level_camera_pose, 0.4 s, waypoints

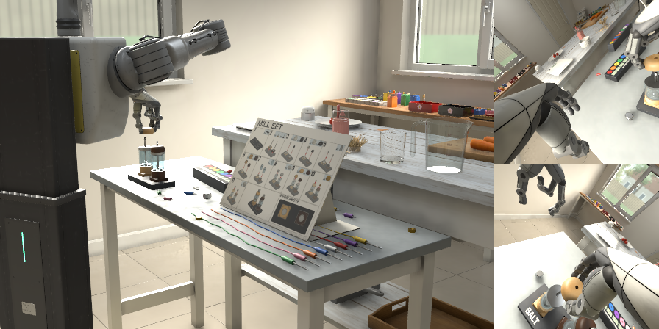R -363 336 2134, 0 100 0, 60 0 80, 42, tips 14 21 134, 26 79 136, 7 79 135, -11 47 60. L -442 308 2358, 0 100 -3, -99 0 -15, 61, tips 12 -12 134, 25 -89 135, 7 -89 135, -11 -44 71. Base. Camera 529, 0 22 98, 100 0 0
R409584783500600500560500580042t500500500i500500500m500500500r500500500 L390577840500600497401500485061t500500500i500500500m500500500r500500500 B500500500

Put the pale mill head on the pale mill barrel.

R407589785500600500561500580027t498515497i498493499m500492498
